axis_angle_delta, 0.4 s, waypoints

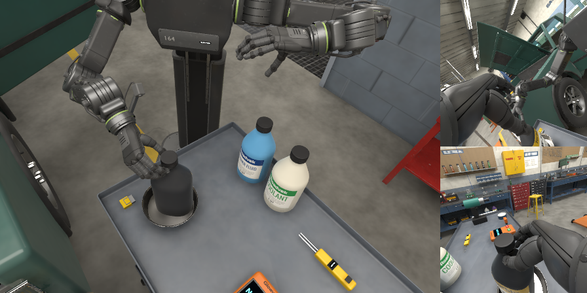R 592 31 1028, -4 77 -64, 100 8 3, 27, tips 13 22 104, 18 61 106, 3 61 105, -11 58 100, -23 57 92. L 419 203 1203, 8 -58 -81, -11 81 -58, 74, tips 12 4 104, 18 -83 106, 3 -83 105, -10 -84 103, -23 -82 89. Camera 957 162 1544, -64 -2 -77, -11 99 7

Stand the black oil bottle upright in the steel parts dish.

right position: 0.1 -3.1 2.5; gripper: 6.3; thumb: -0.1 -2.1 0.0; index: 0.0 1.8 0.0; middle: 0.0 1.9 0.0; ring: 0.0 2.1 0.2; little: 0.0 2.1 -0.1
left position: 0.0 0.0 0.0; gripper: 7.5; thumb: 0.0 0.1 0.0; index: 0.0 0.0 0.0; middle: 0.0 -0.1 0.0; ring: 0.0 0.0 0.0; little: 0.0 -0.1 0.0
